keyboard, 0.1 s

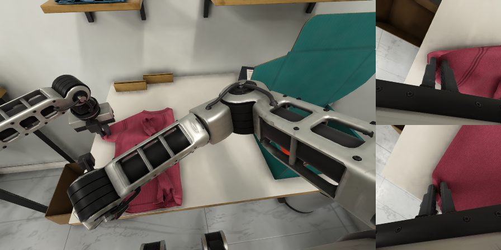R -194 451 121, -26 94 21, 61 -1 79, 11. L -292 452 344, -5 99 14, 93 -1 38, 10. Base. Head -8 50. Camera 1248, 0 77 64, 100 0 0

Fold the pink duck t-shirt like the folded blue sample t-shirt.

R> a1 f1 x4 L> d1 x4
